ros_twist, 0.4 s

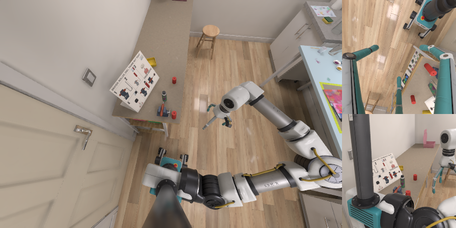R 438 -188 237, 0 -1 -100, 6 100 -1, 134, tips 0 -73 200, 64 37 200, -64 37 200. Base. Camera 149 5 944, 35 10 -93, 26 -97 -1

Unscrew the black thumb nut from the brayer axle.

twist: {linear: {x: -0.045, y: 0.174, z: -0.053}, angular: {x: 0.00, y: -0.01, z: -0.13}}
gripper: {position: 0.100}
thumb: {thumb_x: 0.000, thumb_y: 0.039, thumb_z: 0.000}
index: {index_x: -0.034, index_y: -0.020, index_z: 0.000}
middle: {middle_x: 0.034, middle_y: -0.020, middle_z: 0.000}
cmd_vel: {linear: {x: 0.000, y: 0.000}, angular: {z: 0.000}}
